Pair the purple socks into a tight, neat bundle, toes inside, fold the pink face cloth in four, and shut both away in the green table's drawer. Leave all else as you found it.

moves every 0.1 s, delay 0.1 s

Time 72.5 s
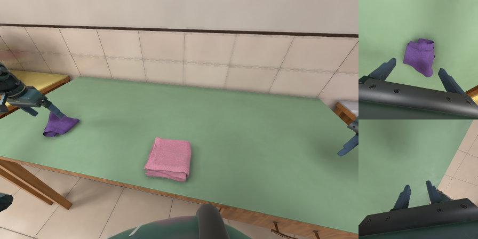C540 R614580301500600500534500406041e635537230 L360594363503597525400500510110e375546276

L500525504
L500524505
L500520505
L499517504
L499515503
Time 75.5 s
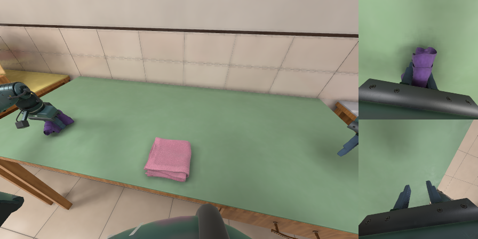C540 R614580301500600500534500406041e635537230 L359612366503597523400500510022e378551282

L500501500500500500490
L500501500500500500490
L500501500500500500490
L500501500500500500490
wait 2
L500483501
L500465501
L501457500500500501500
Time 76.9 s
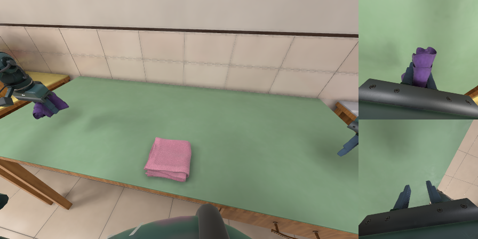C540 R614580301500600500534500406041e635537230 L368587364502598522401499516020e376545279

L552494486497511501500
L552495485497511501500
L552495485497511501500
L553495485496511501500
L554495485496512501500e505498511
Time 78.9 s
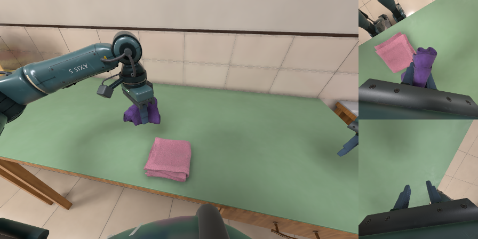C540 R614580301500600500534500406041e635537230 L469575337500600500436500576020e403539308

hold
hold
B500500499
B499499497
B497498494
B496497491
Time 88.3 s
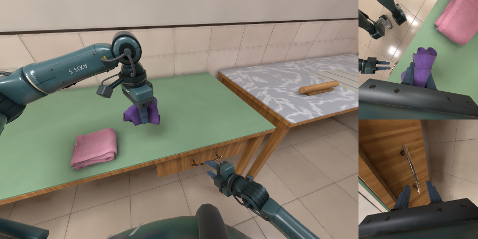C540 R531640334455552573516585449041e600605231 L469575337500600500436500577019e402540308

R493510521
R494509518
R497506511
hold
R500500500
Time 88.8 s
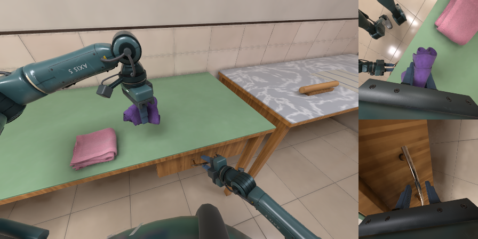C540 R529644343455552573516585449036e594608239 L469575337500600500436500577019e402540308

R500500500500500500464
hold
hold
hold
hold
hold
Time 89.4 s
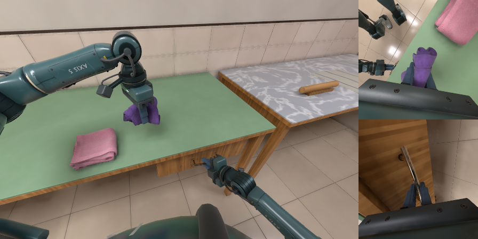C540 R529645343455552573516585449009e594608239 L469575337500600500436500577019e402540308

hold
hold
R502499492
R505500483
R509500469e505502467
R513500455e504503451
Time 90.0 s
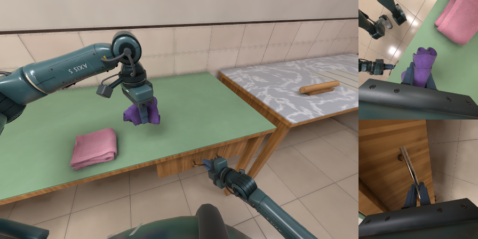C541 R529644340455551573516585450009e594608237 L469575337500600500436500577019e403539307

R515500451e501502445
R514500455e498500446
R514500456500501500500e495496447
R514500456e494492448
R514500455e497487450
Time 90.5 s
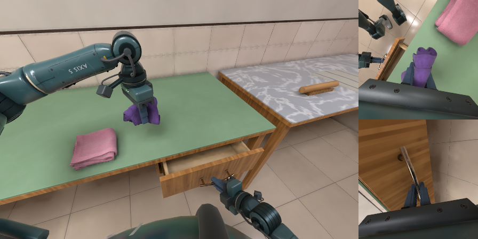C540 R537645317455551573516585450009e595608210 L469575337500600500436500577019e402540308

R513500455e501482453
R513500456e504477457
R513500456e507472461
R512499457e508470464
R511499460e509469470
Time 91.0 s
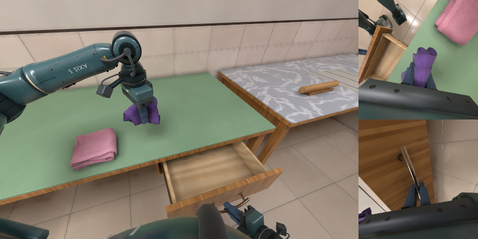C540 R544645293455551573516585450009e598597186 L469575337500600500436500577019e402540308

R509499468e509474479
R506499477
R502499488
hold
R499499499
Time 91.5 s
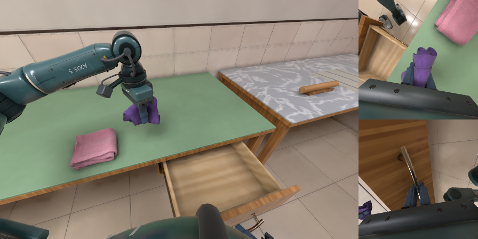C540 R549645279456551573516585450009e602584176 L469575337500600500436500577019e402539308

hold
hold
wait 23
L518506487500506500500
L537513474500511500500
L545516469500513500500
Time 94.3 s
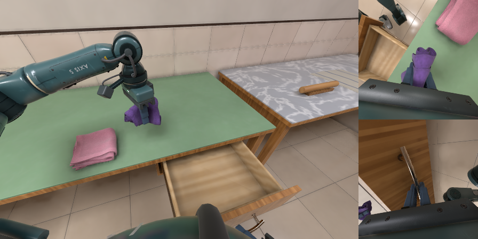C540 R549645278456552573516585450009e603584176 L472576335500600500438500578019e404540309

L544515469500512500500
L543515469499512499500
L543517470499513499500
L541522472500512500500
L538528473500511500500
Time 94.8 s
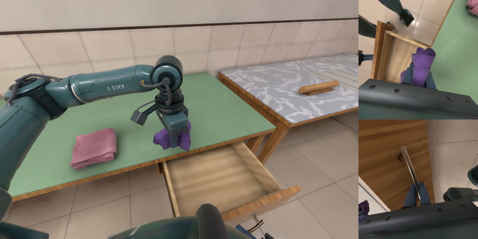C540 R549645278456552573516585450009e602584176 L496585319500600500457500590019e422544317

L530534479500509499500
L522539484500507499500
L513542491500504499500
L506545495
L502546498500502499500
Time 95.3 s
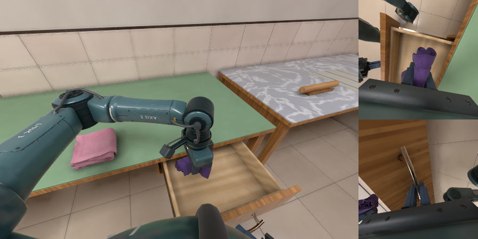C540 R549645278456552573516585450009e602584176 L511604309500600500470500595019e437554319

L501546499
L500546500
L500546499500500500500
L500545499
L500544500
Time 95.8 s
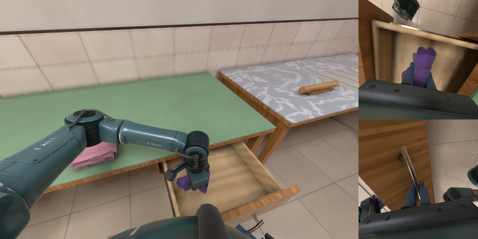C540 R549645278456552573516585450009e602584176 L511630309500600500470500596019e437567316

L500537500
L500528500e503509496
L500521500
L500516500500501500507
L500508499
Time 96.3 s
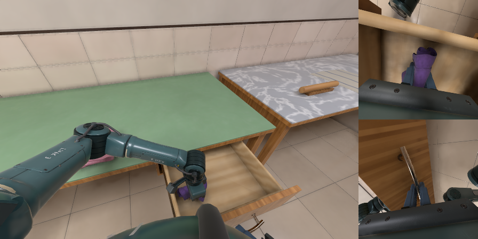C540 R549645278456552573516585450009e602584176 L511649309500600500470500595019e439575313

L500501499500500500513
L500498500
L500497500500500500518
L500497500
L499497500500500500525
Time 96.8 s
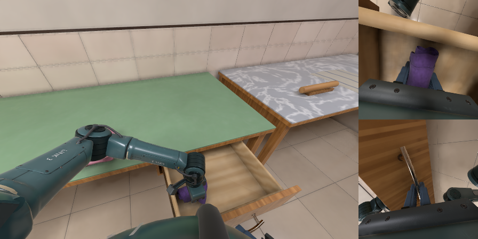C540 R549645278456552573516585450009e602584176 L511650309500600500470500596043e440575312

L499497500
L500497500500500500525
L500497500
L500497500
hold
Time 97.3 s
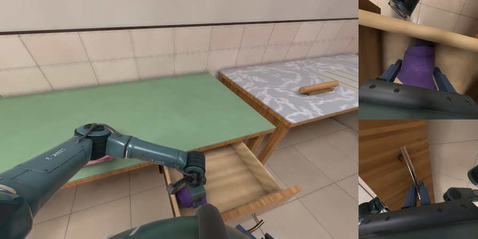C540 R549645278456552573516585450009e602584176 L511649309500600500471500596085e439575313

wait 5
L499500501
hold
L500500500
hold
L500498500
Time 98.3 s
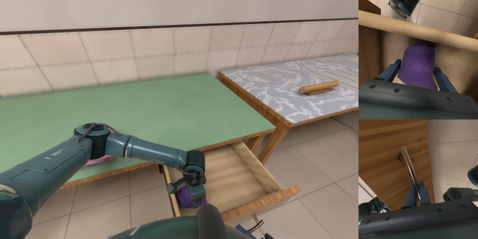C540 R549645278456552573516585450009e602584176 L511648309500600500470500596085e439575313

L500489500
L500479500
L499473500
L499469500
L499460500
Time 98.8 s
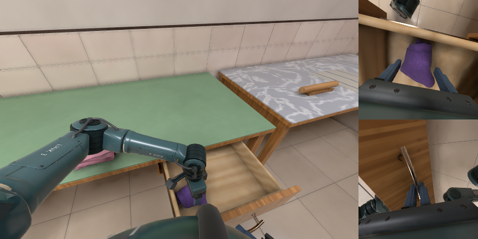C540 R549645278456552573516585450009e602584176 L511639309500600500470500595085e438571314

L500451500
L500446501
L499446501
L499447500
L499447500500500500495
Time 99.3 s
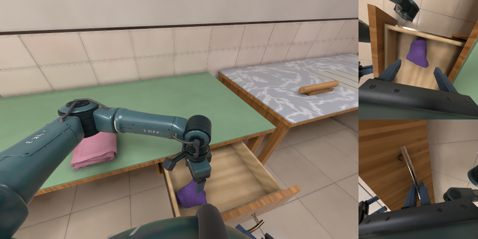C540 R549645278456552573516585450009e602584176 L511612309500600500470500596085e437559318

L496446501500502500500
L490450503500504500500
L475461507501509500500
L459474511502515499497
L449488514503520499500
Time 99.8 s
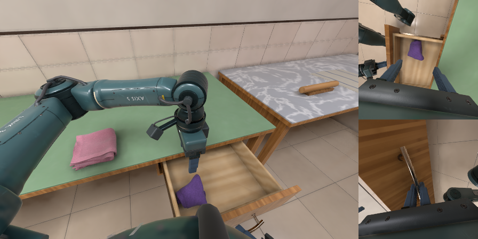C540 R549645278456552573516585450009e602584176 L503586311501600501480499598077e432545319

L445500515503521499500
L444505515503522499500
L444505515503522498500
L444506515503522499500
L444505515504522499495
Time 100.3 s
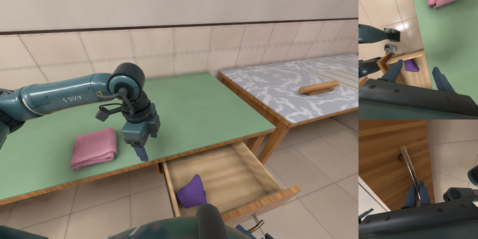C540 R549645278456552573516585450009e602584176 L473586319506600506520493598077e401546306

L444505515503522499500
L444505515503522499500
L444505515503522499500
L445505515504522499500
L444505515504522498500
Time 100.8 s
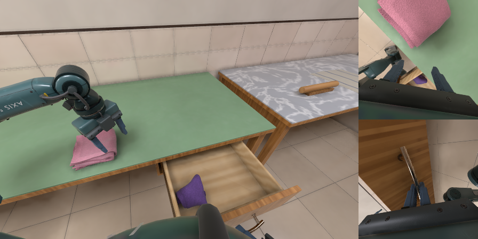C540 R549645278456552573516585450009e602584176 L443589326511599508557487581072e378545282

L444505514503522498496
L444506514503522499500
L445505515504522499496
L444505515504523499500
L448505513503521499500
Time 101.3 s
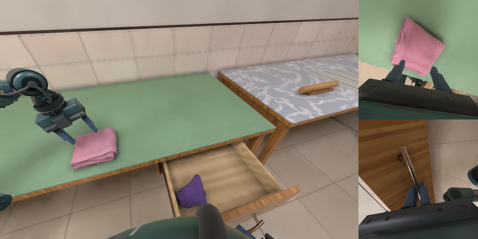C540 R549645278456552573516585450009e602584176 L412592334517598509584481551066e370541263

L467503508502513500500
L489501503
hold
hold
hold
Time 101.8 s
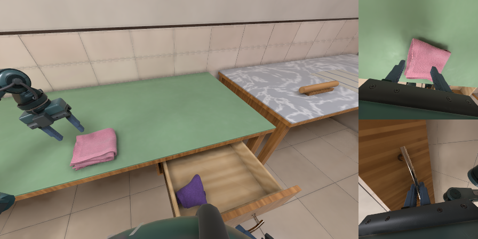C540 R549645278456552573516585450009e602584176 L400593336519598508591479537066e369541260

hold
L501500499
hold
L500500500
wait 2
L500513497500501500500
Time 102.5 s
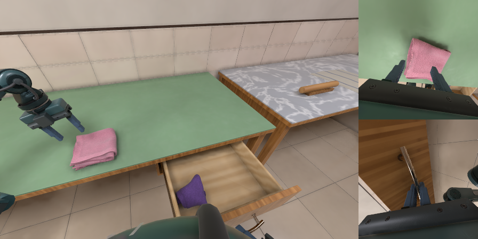C540 R549645278456552573516585450009e602584176 L401593336519598508591480537066e369541260

L501525493
L501531492500501500500
L501529493
L501524495500501500500
L500518497
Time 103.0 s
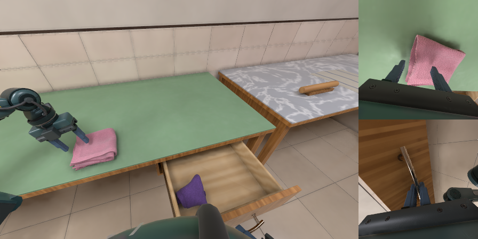C540 R549645278456552573516585450009e602584176 L401606333519598507591480536066e369541259

L500514499
L500511500
L500506500
L500503500500500499486
L502503500501500496500
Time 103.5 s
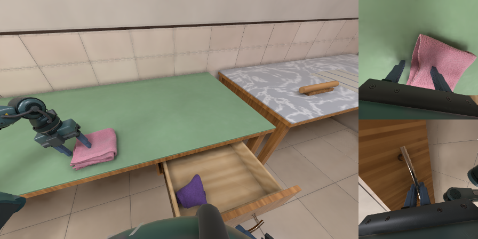C540 R549645278456552573516585450009e602584176 L401611333519598507591480535065e369541260

L506503502502500493479
L508503502503500492500
L508502503503500491490
L508503503503501491490
L507503503503500492490
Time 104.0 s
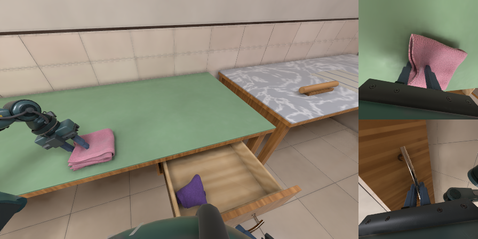C540 R549645279456552573516585450009e602584177 L404611334530594512588467534031e368540258

L508503503503500491490
L507503502503500491490
L508503502503501492490
L506502502502500493492
L504503501501500495493
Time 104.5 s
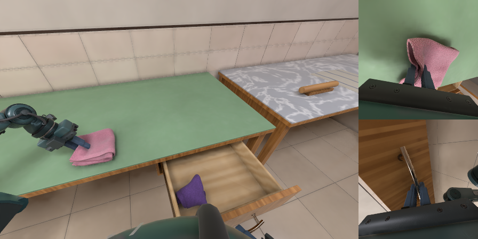C540 R549645278456552573516585450009e602584176 L407611335544588517582453531012e368540256

L501503500500500498494
L500503500500500500495
L500504499500500500495
L500504499499500500495
hold
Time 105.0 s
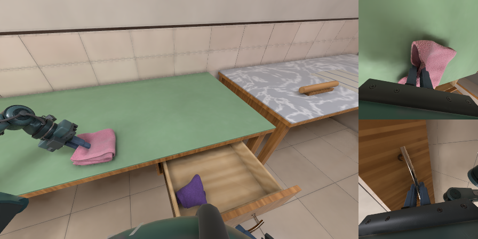C540 R549645278456552573516585450009e602584176 L408611336547586519581449531009e368540256

hold
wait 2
L503490501
L507475502
L510468504499500502500
L512467504499500503500
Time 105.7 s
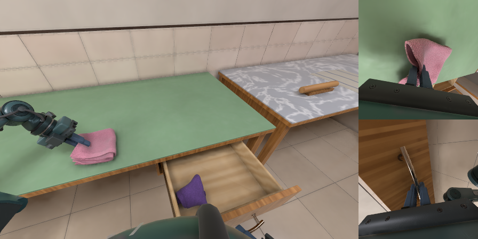C540 R549645278456552573516585450009e602584176 L409606336547587518581450531008e368539255

L517467507498501506500
L522469508496501510500
L525470510496500512500
L526470510496500512500
L526471510495500512500
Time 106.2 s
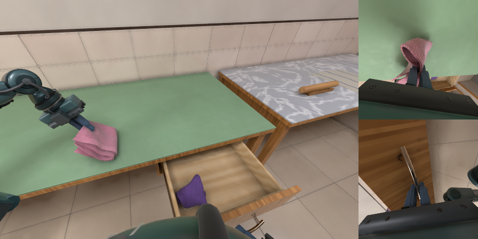C540 R549645278456552573516585450009e602584176 L419588340534593513587463533007e370542264

L524473509496500512500
L515483506498500508500
L505494502499500503500
hold
L499501499
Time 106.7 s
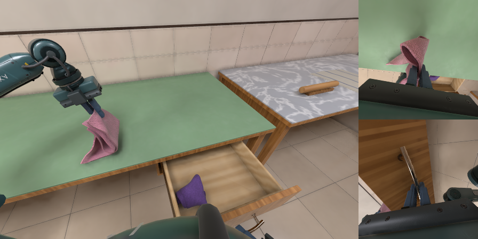C540 R549645278456552573516585450009e602584176 L429577344519598508591479535007e377545281

hold
hold
L499501500
hold
hold
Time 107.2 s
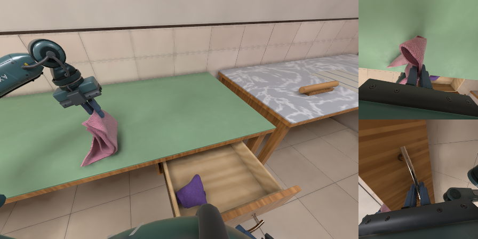C540 R549645278456552573516585450009e602584176 L429578344519598508591479535007e377545280

hold
hold
L521500490
L544501480500501500500
L553501476500502500500e510500517
